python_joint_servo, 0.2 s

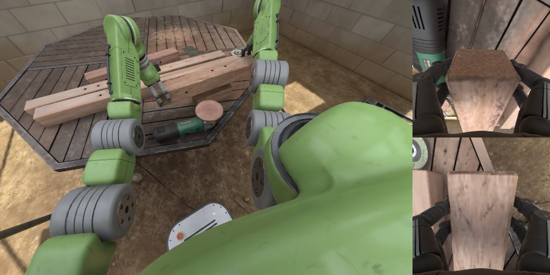R joints 37 68 25 20 135 122 -81, 620 -624 148, 17 -19 -97, -99 -3 -16, 82, tips 19 -48 147, 18 51 147, -18 50 147, -18 -47 147. L joints -26 68 11 43 126 154 -35, 636 -119 144, 1 -20 -98, 100 0 1, 79, tips 18 48 147, 18 -47 147, -18 -48 147, -18 47 147. Torso joints 521. Camera 98 -42 574, 47 -27 -84, -50 -87 0
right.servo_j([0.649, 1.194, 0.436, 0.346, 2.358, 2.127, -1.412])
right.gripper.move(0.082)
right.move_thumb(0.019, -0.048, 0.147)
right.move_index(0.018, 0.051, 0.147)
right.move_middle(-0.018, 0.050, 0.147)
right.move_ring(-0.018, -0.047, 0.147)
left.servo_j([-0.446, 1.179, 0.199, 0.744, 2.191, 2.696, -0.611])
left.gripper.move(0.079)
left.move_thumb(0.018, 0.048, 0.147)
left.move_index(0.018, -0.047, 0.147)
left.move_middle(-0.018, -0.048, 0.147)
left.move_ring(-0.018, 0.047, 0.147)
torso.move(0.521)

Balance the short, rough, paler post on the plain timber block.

right.servo_j([0.653, 1.170, 0.470, 0.358, 2.358, 2.141, -1.424])
right.gripper.move(0.067)
right.move_thumb(0.018, -0.028, 0.145)
right.move_index(0.018, 0.013, 0.141)
right.move_middle(-0.018, 0.013, 0.142)
right.move_ring(-0.018, -0.016, 0.142)
left.servo_j([-0.443, 1.182, 0.213, 0.727, 2.177, 2.720, -0.629])
left.gripper.move(0.064)
left.move_thumb(0.018, 0.028, 0.145)
left.move_index(0.018, -0.014, 0.141)
left.move_middle(-0.018, -0.014, 0.141)
left.move_ring(-0.018, 0.014, 0.141)
